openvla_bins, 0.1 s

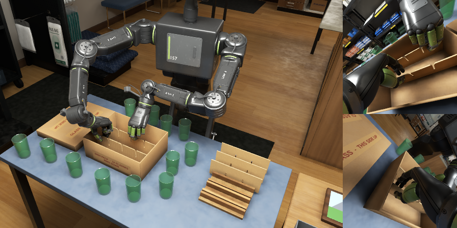R -304 103 1357, 10 82 56, 48 -54 69, 16, tips 15 32 124, 24 62 126, 6 62 125, -10 40 66, -22 39 60. L -160 95 1353, -8 81 58, 37 -51 77, 7, tips 15 -36 124, 24 -58 125, 6 -57 126, -10 -40 66, -21 -39 59. Base. Camera 981, 3 -80 -60

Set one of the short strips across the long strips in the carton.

128 128 128 128 128 128 42 128 128 128 128 128 128 128 128 128 128 128 128 128 128 128 128 129 129 128 128 128 20 128 128 128 128 128 128 128 128 128 128 128 128 128 128 128 128 128 128
